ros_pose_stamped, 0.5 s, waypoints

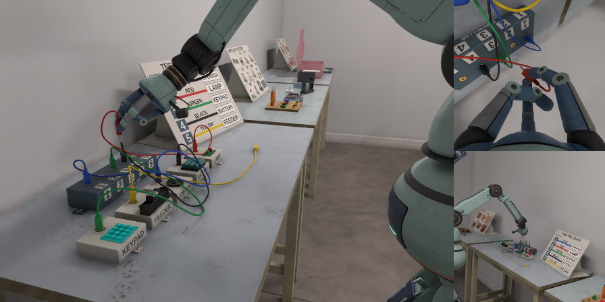R 665 31 159, 56 56 -61, 41 45 79, 18, tips 0 28 101, 11 1 145, -12 2 146. Base. Camera 191 722 378, 29 -90 -33, -95 -31 0
pose: {position: {x: 0.6653, y: 0.0305, z: 0.1586}, orientation: {x: 0.334, y: 0.832, z: 0.406, w: 0.176}}
gripper: {position: 0.0177}
thumb: {thumb_x: 0.0000, thumb_y: 0.0278, thumb_z: 0.1005}
index: {index_x: 0.0107, index_y: 0.0010, index_z: 0.1453}
middle: {middle_x: -0.0118, middle_y: 0.0018, middle_z: 0.1459}
base: {forward: 0.0000, left: 0.0000, turn_left: 0.000}

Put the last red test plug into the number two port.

pose: {position: {x: 0.6651, y: 0.0587, z: 0.1523}, orientation: {x: 0.380, y: 0.811, z: 0.396, w: 0.202}}
gripper: {position: 0.0030}
thumb: {thumb_x: 0.0000, thumb_y: 0.0279, thumb_z: 0.1004}
index: {index_x: -0.0051, index_y: -0.0007, index_z: 0.1376}
middle: {middle_x: 0.0042, middle_y: 0.0001, middle_z: 0.1388}
base: {forward: -0.0001, left: -0.0001, turn_left: 0.000}
